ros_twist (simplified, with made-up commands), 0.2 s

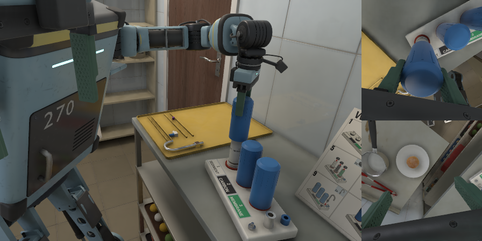R 320 -290 431, 0 0 -100, 0 100 0, 110. L 477 260 237, 0 0 -100, -17 -99 0, 57. Base. Camera 500 -466 536, -25 86 -44, 95 30 4

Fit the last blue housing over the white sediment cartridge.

right_twist: {linear: {x: 0.000, y: 0.000, z: 0.000}, angular: {x: 0.00, y: 0.00, z: 0.00}}
right_gripper: {position: 0.110}
left_twist: {linear: {x: 0.001, y: 0.000, z: -0.137}, angular: {x: 0.00, y: 0.00, z: 0.00}}
left_gripper: {position: 0.048}
cmd_vel: {linear: {x: 0.000, y: 0.000}, angular: {z: 0.00}}
